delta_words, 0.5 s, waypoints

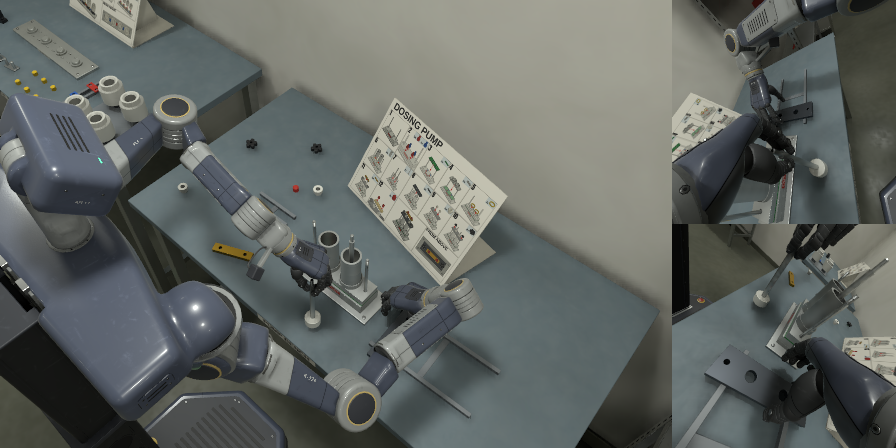R 150 1199 628, 0 100 0, -77 0 64, 79, tips 16 0 125, 21 92 127, 4 95 125, -12 95 122, -28 93 108. L -60 1091 654, 0 100 0, -98 0 19, 3, tips 15 -37 124, 24 -54 125, 7 -56 125, -10 -41 58, -21 -40 53. Base. Camera 2123, 0 79 61, 100 0 0

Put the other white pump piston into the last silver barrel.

R right 0 close 11t499506499i500497499m500494500r500493500l500498501 L right 2 up 109 away 4 ccw 13 close 3t502489497i498506498m500506497r499499498l500499499 B500500500
